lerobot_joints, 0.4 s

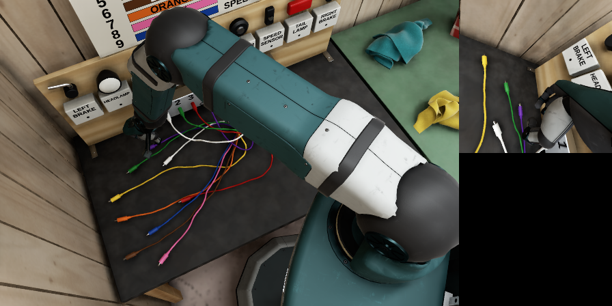R joints 16 76 82 -7 -21, 626 -159 107, -15 -18 -97, 99 2 -16, 12, tips 18 28 107, 18 66 108, 6 43 75. Torso joints 935. Base. Camera 188 181 990, 21 -39 -90, -92 -39 -4
{"j1.pos": 15.9, "j2.pos": 75.9, "j3.pos": 82.1, "j4.pos": -7.3, "j5.pos": -21.4, "grip.pos": 13, "thumb_x.pos": 17.8, "thumb_y.pos": 27.8, "thumb_z.pos": 106.7, "index_x.pos": 17.8, "index_y.pos": 66.2, "index_z.pos": 107.9, "middle_x.pos": 6.2, "middle_y.pos": 43.4, "middle_z.pos": 74.7, "t1.pos": 935.0, "forward.pos": 0.0, "left.pos": 0.0, "turn_left.pos": 0.0}

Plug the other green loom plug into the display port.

{"j1.pos": 14.9, "j2.pos": 77.3, "j3.pos": 84.1, "j4.pos": -15.8, "j5.pos": -3.6, "grip.pos": 13, "thumb_x.pos": 17.8, "thumb_y.pos": 27.9, "thumb_z.pos": 106.7, "index_x.pos": 17.4, "index_y.pos": 66.8, "index_z.pos": 107.6, "middle_x.pos": 6.2, "middle_y.pos": 43.4, "middle_z.pos": 74.6, "t1.pos": 935.0, "forward.pos": 0.2, "left.pos": 0.0, "turn_left.pos": 0.0}
